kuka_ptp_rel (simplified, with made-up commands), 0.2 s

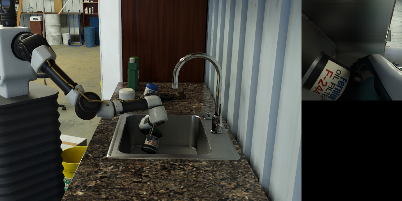R joints 20 41 66 93 -81 -143, 492 -404 838, 68 20 -71, -28 96 -1, 82, tips 15 -1 125, 22 86 128, 4 106 125, -13 107 122, -28 105 102. Torso joints 397. Camera -609 -1542 1485, 66 69 -29, 72 -69 0

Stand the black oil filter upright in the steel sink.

PTP_REL {A1 -2.66, A2 2.07, A3 2.44, A4 2.67, A5 0.42, A6 0.20}
GRIP(66.7)
